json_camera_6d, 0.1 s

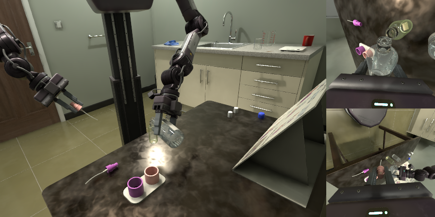R -312 -6 676, 73 59 34, 48 -80 36, 21. L 4 86 652, -15 97 -20, 64 25 73, 63. Base. Camera 436, -6 -91 -42
{"right": {"position": [-0.312, -0.006, 0.676], "rotation": [-0.485, 0.101, 0.869, 0.481, -0.798, 0.362], "gripper": 0.021}, "left": {"position": [0.004, 0.086, 0.652], "rotation": [-0.753, 0.021, 0.657, 0.641, 0.247, 0.727], "gripper": 0.063}, "base": [0.000, 0.000, 0.000]}

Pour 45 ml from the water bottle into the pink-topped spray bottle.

{"right": {"position": [-0.312, -0.006, 0.676], "rotation": [-0.485, 0.101, 0.869, 0.482, -0.798, 0.362], "gripper": 0.012}, "left": {"position": [0.003, 0.082, 0.650], "rotation": [-0.741, 0.068, 0.668, 0.659, 0.258, 0.706], "gripper": 0.053}, "base": [0.000, 0.000, 0.000]}
